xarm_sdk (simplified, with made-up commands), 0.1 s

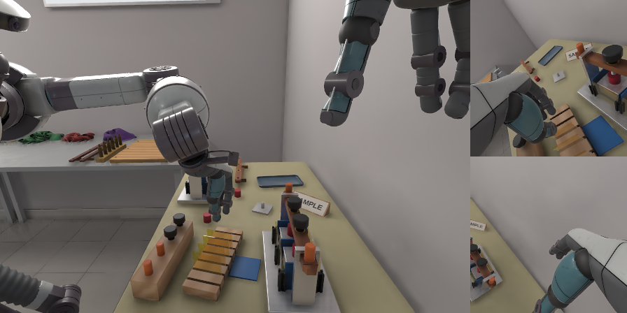R 680 -612 430, 0 0 -100, 100 0 0, 119, tips 21 -14 152, 30 130 154, 6 130 155. L 606 -258 132, 0 1 -100, -62 -78 0, 14, tips 22 -41 153, 34 -75 154, 9 -75 154. Base. Camera 446 -784 461, 35 88 -32, 93 -37 -2
right.set_servo_cartesian([680.2, -612.4, 429.9, -179.9, 0.1, 90.0])
right.set_gripper_position(850)
right.move_thumb(21.3, -13.6, 151.9)
right.move_index(29.9, 129.6, 153.6)
right.move_middle(5.7, 130.3, 154.5)
left.set_servo_cartesian([606.3, -258.4, 131.6, -179.8, 0.3, -38.5])
left.set_gripper_position(101)
left.move_thumb(21.7, -40.8, 153.3)
left.move_index(33.8, -75.3, 154.5)
left.move_middle(8.8, -75.4, 154.0)
base.move(0.0, 0.0, 0.0)

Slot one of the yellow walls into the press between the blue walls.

right.set_servo_cartesian([679.5, -611.5, 430.1, -179.9, 0.0, 90.0])
right.move_thumb(21.2, -13.5, 151.9)
right.move_index(30.0, 129.5, 153.6)
right.move_middle(5.7, 130.2, 154.5)
left.set_servo_cartesian([606.4, -259.6, 121.6, -180.1, -0.2, -38.1])
left.set_gripper_position(98)
left.move_thumb(21.7, -41.0, 153.3)
left.move_index(33.8, -74.6, 155.0)
left.move_middle(8.7, -75.5, 154.0)
base.move(-0.1, 0.1, 0.0)
